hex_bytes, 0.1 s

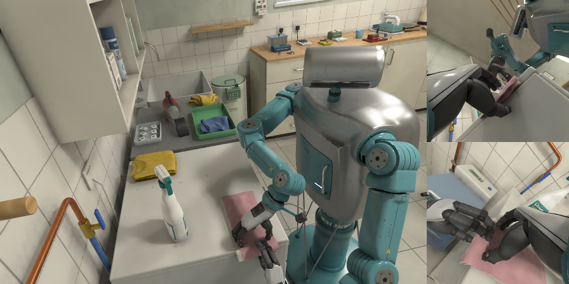R 56 690 507, -1 100 0, -98 -1 -17, 70, tips 15 4 125, 21 89 125, 4 90 125. L 73 714 483, -30 8 95, 1 100 -8, 50, tips 15 -15 125, 21 -79 125, 4 -80 125. Base. Camera 1555, -6 53 84, 99 10 0

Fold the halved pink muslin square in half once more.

80080080080080080043D8008008008008008008008008008017F28008008008007BE800800800800800800800800800800800800
